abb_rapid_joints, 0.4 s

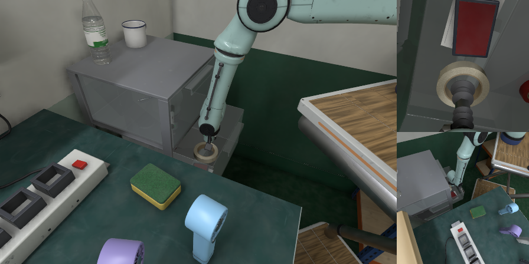R joints -53 89 0 82 -4 6 69, 636 321 576, 4 4 -100, 21 98 5, 40. Camera 39 593 1248, 70 -27 -67, -34 -94 3
MoveAbsJ [-52.9,88.8,-0.1,81.8,-3.7,5.8,68.7], vmax, fine, tool0;
g_MoveTo 40.0;

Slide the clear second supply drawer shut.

MoveAbsJ [-51.6,75.5,-1.5,103.3,-0.7,-12.8,64.2], vmax, fine, tool0;
